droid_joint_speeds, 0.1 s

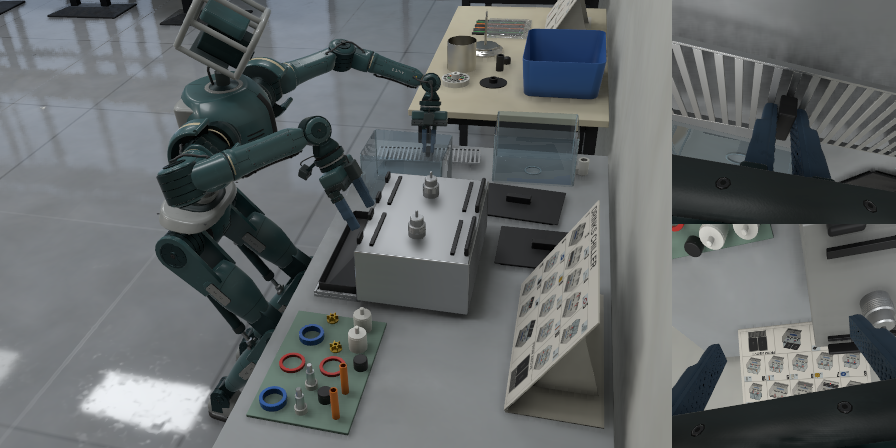R joints 140 66 -122 113 -93 80 -137, 481 -346 283, 48 -13 -87, 3 99 -13, 110. L joints 92 63 -112 65 -54 72 -93, 502 423 42, 3 -43 -90, 100 7 0, 14. Torso joints 264. Base. Camera 852 -1670 1158, -26 80 -55, 96 27 -7

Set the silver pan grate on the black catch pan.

[0.01, 0.02, 0.00, 0.02, 0.00, 0.00, 0.00, 0.00, 0.29, 0.11, 0.06, 0.16, -0.12, 0.24, 0.20, 1.00, 0.001, 0.000, 0.000, 0.00]
